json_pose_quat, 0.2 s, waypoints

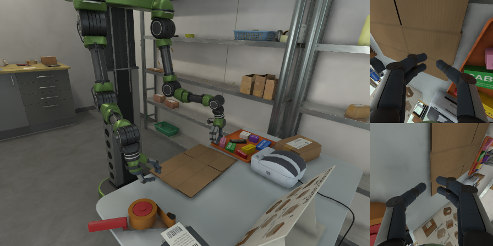R 569 -234 93, 15 65 -74, -14 76 64, 20, tips 0 -19 146, 12 18 146, -12 18 146. L 549 242 87, 20 -46 -86, 4 88 -47, 18, tips 0 18 145, 12 -17 146, -12 -17 146. Base. Camera 1181 -697 666, -64 67 -39, 71 70 4
{"right": {"position": [0.569, -0.234, 0.093], "rotation": [0.095, -0.038, 0.933, 0.345], "gripper": 0.020, "thumb": [0.000, -0.019, 0.146], "index": [0.012, 0.018, 0.146], "middle": [-0.012, 0.018, 0.146]}, "left": {"position": [0.549, 0.242, 0.087], "rotation": [0.104, -0.003, 0.965, -0.241], "gripper": 0.018, "thumb": [0.000, 0.018, 0.145], "index": [0.012, -0.017, 0.146], "middle": [-0.012, -0.017, 0.146]}, "base": [0.000, 0.000, 0.000]}

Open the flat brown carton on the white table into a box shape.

{"right": {"position": [0.571, -0.236, 0.087], "rotation": [0.098, -0.033, 0.934, 0.341], "gripper": 0.021, "thumb": [0.000, -0.020, 0.145]}, "left": {"position": [0.550, 0.245, 0.081], "rotation": [0.107, -0.008, 0.966, -0.237], "gripper": 0.017, "thumb": [0.000, 0.017, 0.145], "index": [0.012, -0.016, 0.146], "middle": [-0.012, -0.016, 0.146]}, "base": [0.000, -0.001, 0.000]}
